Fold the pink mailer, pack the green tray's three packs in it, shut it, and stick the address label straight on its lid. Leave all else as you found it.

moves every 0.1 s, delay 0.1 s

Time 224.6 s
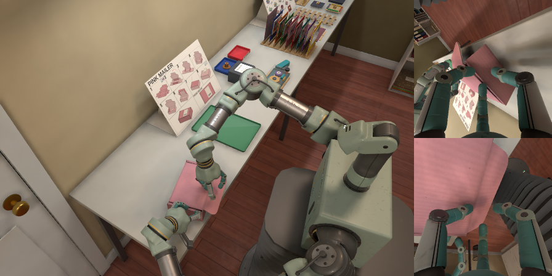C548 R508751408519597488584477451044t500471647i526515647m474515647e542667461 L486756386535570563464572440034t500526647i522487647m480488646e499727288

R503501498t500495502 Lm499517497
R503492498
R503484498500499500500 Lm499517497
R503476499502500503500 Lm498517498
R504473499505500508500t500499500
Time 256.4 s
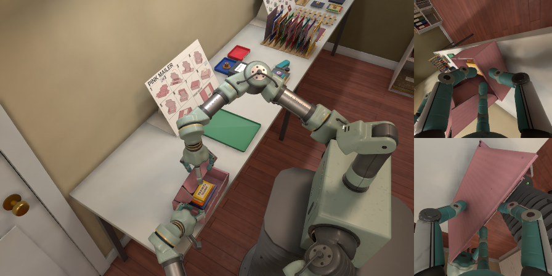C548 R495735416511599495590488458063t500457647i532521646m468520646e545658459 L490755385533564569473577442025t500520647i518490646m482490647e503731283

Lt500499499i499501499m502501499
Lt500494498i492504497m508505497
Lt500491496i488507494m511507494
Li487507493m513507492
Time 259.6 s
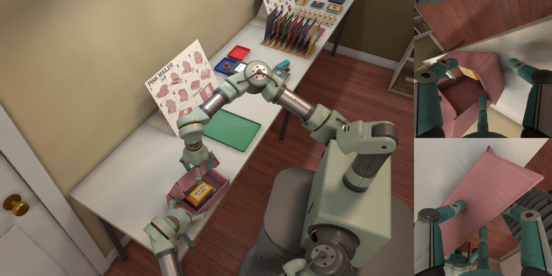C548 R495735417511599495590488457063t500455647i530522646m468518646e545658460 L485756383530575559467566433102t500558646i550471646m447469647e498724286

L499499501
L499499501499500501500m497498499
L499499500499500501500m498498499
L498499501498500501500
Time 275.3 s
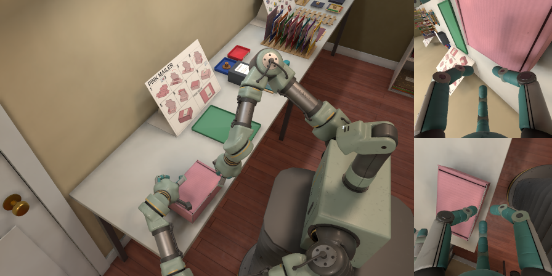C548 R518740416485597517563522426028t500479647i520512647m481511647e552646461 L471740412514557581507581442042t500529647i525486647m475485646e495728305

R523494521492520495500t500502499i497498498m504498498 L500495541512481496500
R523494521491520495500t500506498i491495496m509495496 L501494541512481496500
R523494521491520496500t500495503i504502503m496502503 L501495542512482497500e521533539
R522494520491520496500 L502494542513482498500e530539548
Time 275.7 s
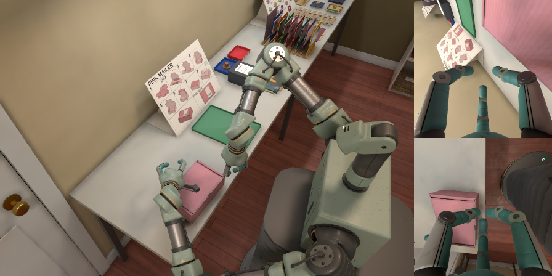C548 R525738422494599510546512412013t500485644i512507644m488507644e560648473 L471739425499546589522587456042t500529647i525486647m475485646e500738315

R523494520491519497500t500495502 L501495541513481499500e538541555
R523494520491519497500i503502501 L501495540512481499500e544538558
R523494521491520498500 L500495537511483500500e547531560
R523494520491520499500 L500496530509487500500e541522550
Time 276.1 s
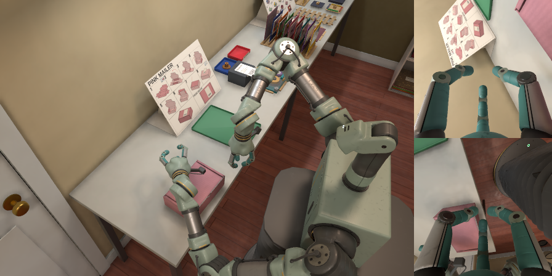C548 R534736431500600497520497402021t500481647i516509647m484509646e573652485 L470736443476530592533592479042t500529647i525486647m475485646e512752333

R523494520491520500500 L499498521507491501500
R524494519491520500500 L499499510504495500500
R524494519491520500500e550516524
R523494519491520501500 L500498499501499500500
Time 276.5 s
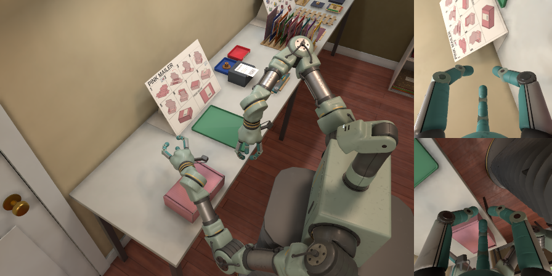C548 R543734438498599486494485401021t500481647i516510647m484509647e589657496 L470736452464521591535593492042t500529647i525486647m475485646e524758347

R523494519491519502500
R524494519491520502500
R525494519491520503500
R525494519491520503500
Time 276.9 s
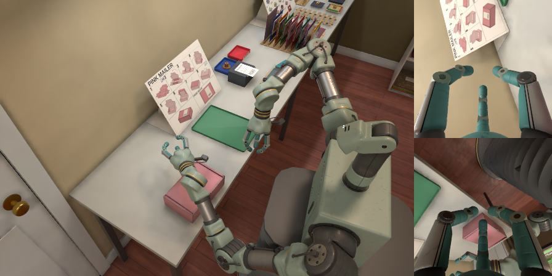C548 R550733444493597476473475407022t500481647i516510647m484509647e610665504 L469735452464521591535593493042t500529647i525486647m475485646e524758347

R523494517492518503500
R515496511495512502500
R507498504498506501500
hold
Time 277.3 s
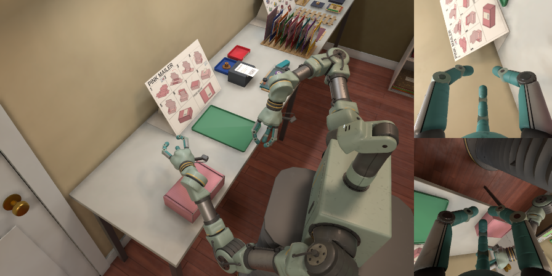C548 R558731451482593468453464419022t500481647i516510647m484509647e630677506 L470735452464521591535593493042t500529647i525486647m475485646e524758347

R500498499500500500500
hold
hold
hold
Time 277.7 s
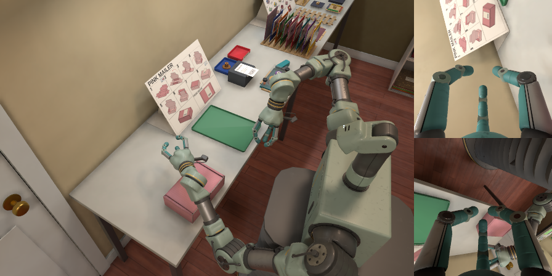C548 R559731452481593468451463421022t500481647i516510647m484509647e631678506 L469736452464521591535593493042t500529647i525486647m475485646e524758347

hold
R500499498
R499498497
hold
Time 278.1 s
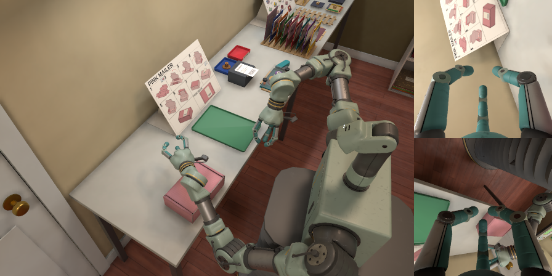C548 R559731452481593468451462421022t500481647i516510647m484509647e631678506 L469735452464521591535593493042t500529647i525486647m475485646e524758347

hold
R501499499
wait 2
B500498499
B500493497
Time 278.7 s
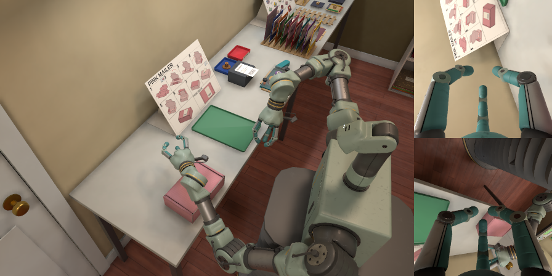C548 R559731452481593468451462421022t500481647i516510647m484509647e631677506 L469735452464521591535593493042t500529647i525486647m475485646e524758347

B499485493
B498476488
B497467484
B496459480
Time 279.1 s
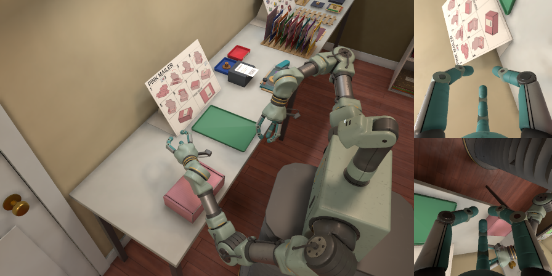C548 R564731459480593469449463422022t500481647i516510647m484509647e636678511 L475735462466520592535593492042t500529647i525486647m475485646e526758354

B496453477
B496448474
B495443472
B494439470
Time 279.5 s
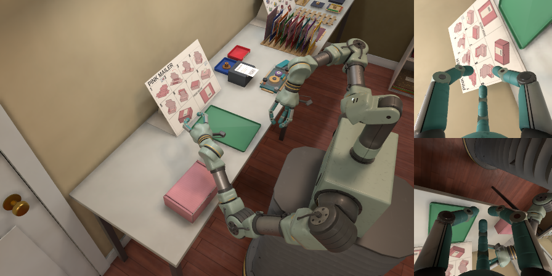C548 R581731481478593470444463426022t500481647i516510647m484509647e655678526 L492735490473521594534593490042t500529647i525486647m475485646e535758377

B494436468
B494435468
B493435468
B493436468
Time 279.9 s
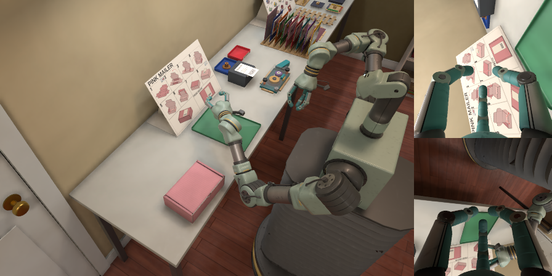C548 R602731504475593472438462431022t500481647i516510647m484509647e682678545 L514735520480521596533593487042t500529647i525486647m475485646e549758407

B494438469
B495441471
B495445473
B496451476
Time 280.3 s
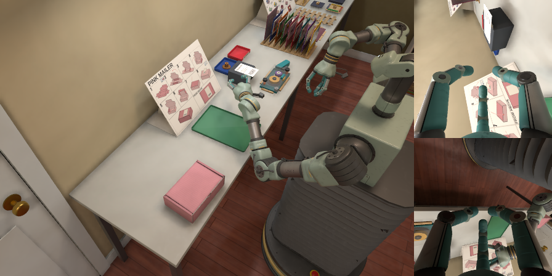C548 R630731530472593474431462438022t500481647i516510647m484509647e711677561 L545735555490521597532593483042t500529647i525486647m475485646e566758436

B496458479
B497465483
B498473487
B499481491
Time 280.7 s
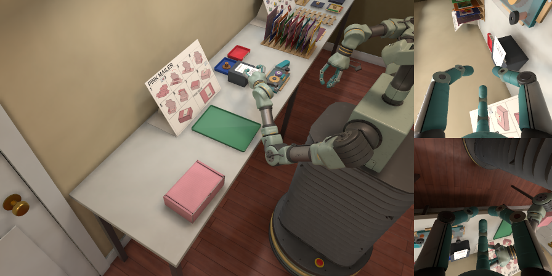C548 R648731544471593476428462442022t500481647i516510647m484509647e732677570 L564735574496521598531593482042t500529647i525486647m475485646e579758455

B499490495
hold
hold
hold
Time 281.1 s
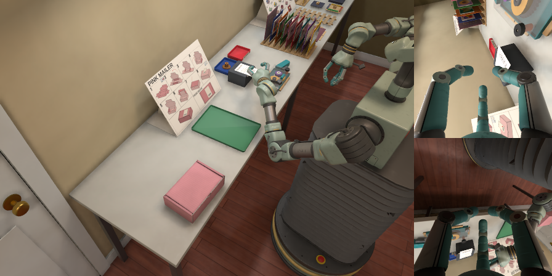C548 R652731546471593476427462443022t500481647i516510647m484509647e738677573 L568735578497521598531593481042t500529647i525486647m475485646e583758460

hold
hold
hold
hold
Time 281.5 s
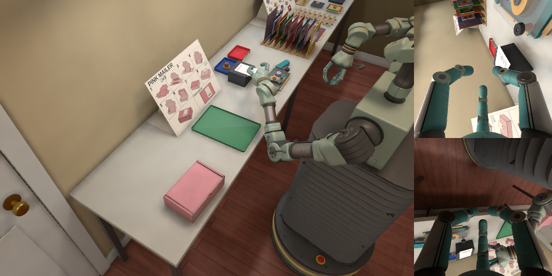C548 R652731546471593476427462443022t500481647i516510647m484509647e738678573 L568735578497521598531593481042t500529647i525486647m475485646e583758460

hold
L500511505e514503507
L501524513e527505513
L503534519500499500500e533505516
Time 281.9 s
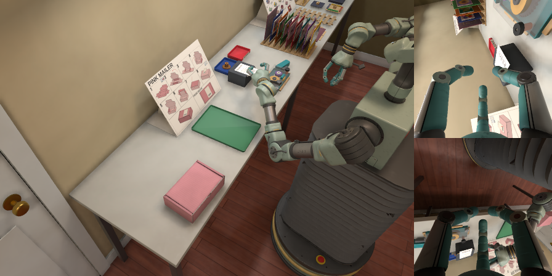C548 R652731546471593477427463443022t500481647i516510647m484509647e738677573 L568738579497521598531593481042t500529647i525486647m475485646e584758461

L503533519e524502514
L501527518
L499520517
L498510516
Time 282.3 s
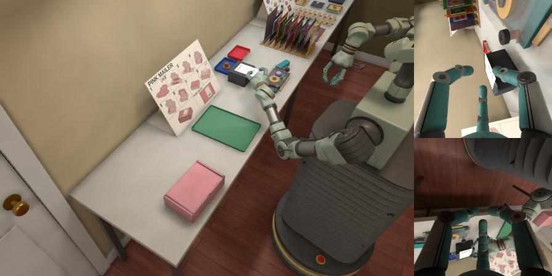C548 R652731546471593476427462443022t500481647i516510647m484509647e738678573 L569749586496521598531593481042t500529647i525486647m475485646e594760465

L498504515
L497500515
L497499515
L497499515
